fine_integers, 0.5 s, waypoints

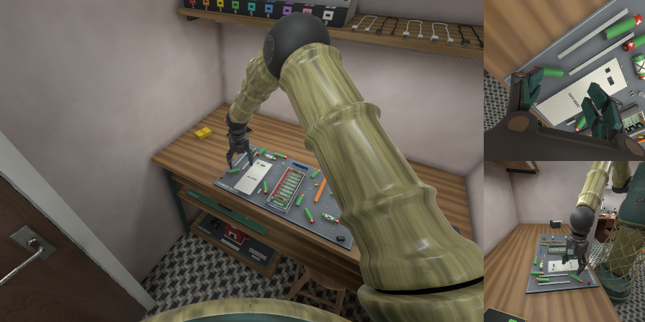R 873 -53 82, 0 -6 -100, 9 -99 5, 78. Base. Camera 133 -6 796, 72 -5 -69, -7 -100 0
87317,-5258,8196,30834,1372,-24,7842,0,0,0

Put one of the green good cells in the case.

89175,-1180,5892,31134,3958,-11,7844,0,0,-3
